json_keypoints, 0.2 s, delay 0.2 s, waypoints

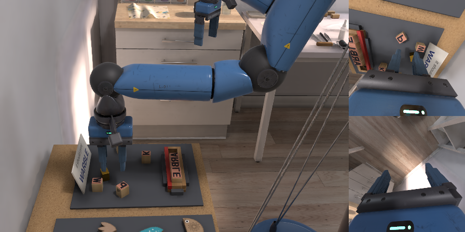R 514 -143 201, 0 0 -100, 0 100 0, 94. L 448 439 66, 0 -1 -100, 82 58 -1, 33. Base. Camera -35 998 651, 43 -74 -52, -85 -52 4
{"right": {"points": [514.4, -143.2, 320.6, 514.4, -200.2, 200.6, 514.4, -86.2, 200.6]}, "left": {"points": [448.1, 440.6, 186.5, 469.5, 454.5, 66.3, 426.3, 423.9, 66.7]}, "base": [0.0, 0.0, 0.000]}

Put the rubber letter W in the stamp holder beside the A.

{"right": {"points": [514.3, -143.2, 320.8, 514.3, -200.2, 200.8, 514.3, -86.2, 200.8]}, "left": {"points": [469.1, 477.0, 179.5, 490.5, 492.4, 59.5, 447.6, 461.3, 59.5]}, "base": [0.3, -0.4, 0.000]}
